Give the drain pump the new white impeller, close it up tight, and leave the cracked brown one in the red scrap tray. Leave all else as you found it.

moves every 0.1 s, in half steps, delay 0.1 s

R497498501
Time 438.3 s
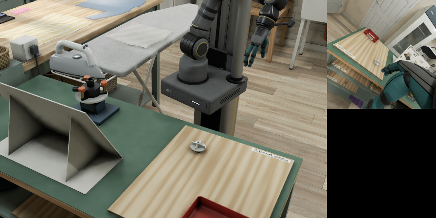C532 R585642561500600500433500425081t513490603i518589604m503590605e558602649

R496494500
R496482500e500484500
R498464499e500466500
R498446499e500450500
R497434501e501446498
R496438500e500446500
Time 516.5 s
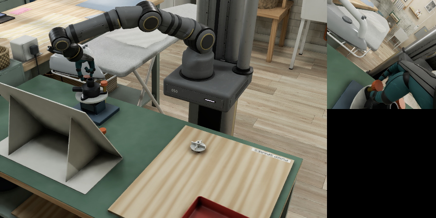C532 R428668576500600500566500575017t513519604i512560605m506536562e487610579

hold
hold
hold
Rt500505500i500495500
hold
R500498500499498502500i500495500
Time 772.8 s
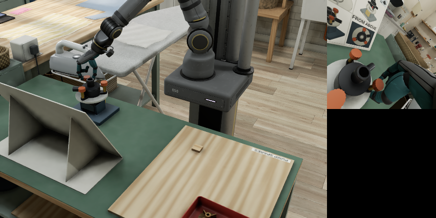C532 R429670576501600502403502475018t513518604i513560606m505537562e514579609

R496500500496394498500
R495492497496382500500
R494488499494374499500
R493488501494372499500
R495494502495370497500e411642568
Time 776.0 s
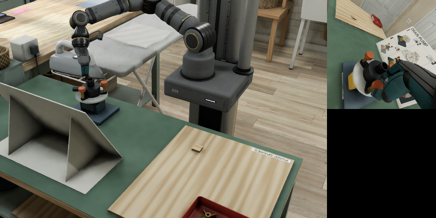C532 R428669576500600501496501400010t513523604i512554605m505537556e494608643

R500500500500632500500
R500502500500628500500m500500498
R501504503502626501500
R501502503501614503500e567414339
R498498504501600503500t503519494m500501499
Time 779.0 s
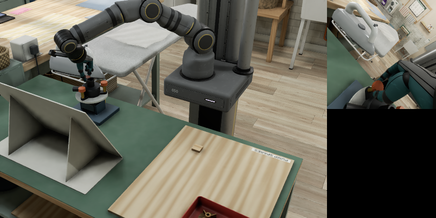C532 R428669576500600501544499590010t508523604i514553605m505538553e487605586

R504478497t500499500i500501500
R502464496t500499500i500501500
R501448498498498499500t500498500i501501500
R507438495500494500500t500496500i500504500m500500501
R533422478500480500500t503492500i500509499m500499504
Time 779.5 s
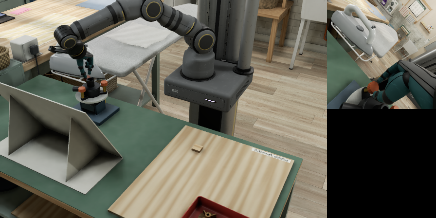C532 R429663576500600500543500590014t508521604i514556606m505538553e489603586

R559410460500464500500t503487500i499514499m500500505
R585406443500450500500t504484501i500517500m500500505
R598412436501442498500t502489500i499512500m500500505
R605422431501440498500t502494500m500499504
R607432430501438498500m500499503
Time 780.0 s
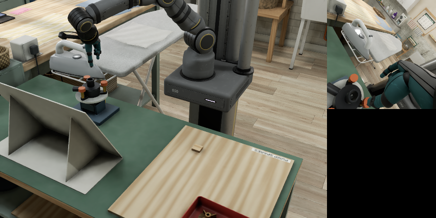C532 R443645566500600500514500599039t512504605i513575605m505537560e506587587

R601448433501438498500m500500502
R589466441500440500500
R564492455500450500500
R541510471501460498500
R520514485501476498500
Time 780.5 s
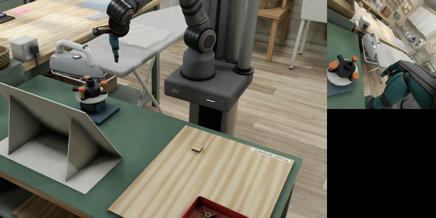C532 R461636554499600500475500597040t513503604i512575605m505537562e519580590

hold
hold
hold
hold
hold
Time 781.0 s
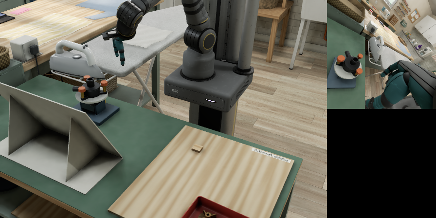C532 R464638552500600501464499593040t513503604i512575605m505537562e521579591

hold
hold
hold
hold
hold
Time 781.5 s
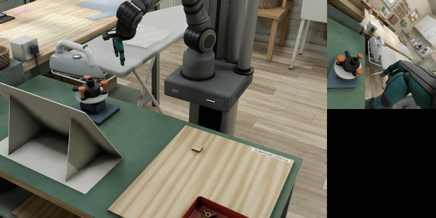C532 R464638552500600500465500594040t513503604i512575605m505537562e521579591

done
